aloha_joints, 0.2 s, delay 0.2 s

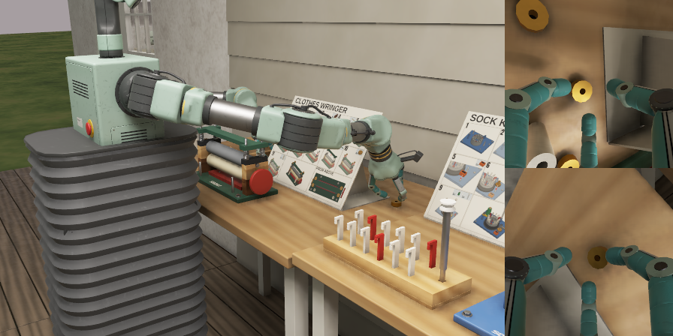R joints 73 52 -82 68 -114 56 -14, 679 -404 47, 52 14 -84, -81 -22 -54, 43, tips 0 -29 146, 25 15 146, -26 15 146. L joints 70 35 -76 78 -113 67 -41, 637 130 47, 27 -47 -84, 42 -73 54, 44, tips 0 30 147, 26 -15 146, -26 -15 147. Torso joints 324. Base. Camera -435 -1464 566, 50 82 -28, 85 -53 -3
[1.216, 0.611, -1.327, 1.358, -1.973, 1.173, -0.715, 0.31, 0.000, 0.030, 0.147, 0.026, -0.015, 0.146, -0.026, -0.015, 0.147, 1.267, 0.904, -1.426, 1.190, -1.984, 0.976, -0.238, 0.30, 0.000, -0.029, 0.146, 0.025, 0.015, 0.146, -0.026, 0.015, 0.146, 0.324, 0.000, 0.000, 0.000]

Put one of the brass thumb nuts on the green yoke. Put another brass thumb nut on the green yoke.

[1.217, 0.610, -1.327, 1.356, -1.973, 1.173, -0.714, 0.31, 0.000, 0.030, 0.147, 0.027, -0.015, 0.147, -0.027, -0.015, 0.147, 1.270, 0.897, -1.428, 1.188, -1.991, 0.978, -0.228, 0.30, 0.000, -0.029, 0.146, 0.025, 0.014, 0.146, -0.026, 0.015, 0.146, 0.324, 0.000, 0.000, 0.001]
